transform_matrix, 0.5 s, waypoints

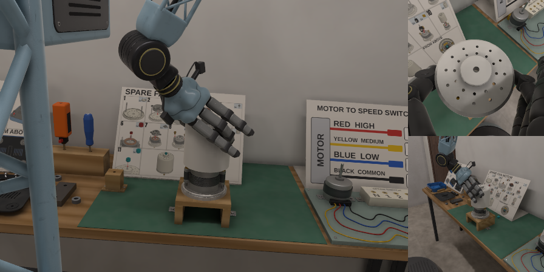R 561 -234 1017, 55 -47 -69, -64 -77 2, 113, tips 0 -71 176, 30 107 171, 0 65 177, -30 102 174. Base. Camera -286 -278 1285, 95 6 -32, 9 -99 6
matrix: 0.542 -0.636 0.549 0.561 -0.432 -0.771 -0.467 -0.234 0.721 0.016 -0.693 1.017; gripper: 0.113; thumb: 0.000 -0.071 0.176; index: 0.030 0.107 0.171; middle: 0.000 0.065 0.177; ring: -0.030 0.102 0.174
base: 0.000 0.000 0.000

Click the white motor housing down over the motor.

matrix: 0.542 -0.635 0.550 0.561 -0.432 -0.772 -0.466 -0.233 0.721 0.016 -0.693 1.004; gripper: 0.098; thumb: 0.000 -0.036 0.175; middle: 0.000 0.012 0.169; ring: -0.030 0.108 0.170
